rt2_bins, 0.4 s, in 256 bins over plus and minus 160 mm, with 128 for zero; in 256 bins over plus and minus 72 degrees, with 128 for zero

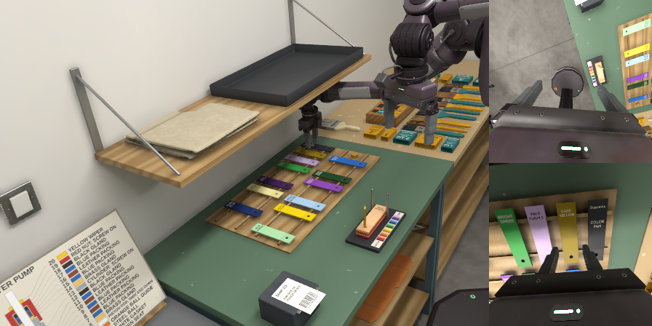R 298 -738 74, -1 0 -100, -91 -42 1, 47. L 512 -5 446, 0 0 -100, 0 -100 0, 110. Base. Camera 1224 687 909, -35 -81 -47, -88 45 -13

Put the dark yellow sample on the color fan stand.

0 129 128 101 128 128 128 147 128 128 128 128 128 128 0 128 128 128
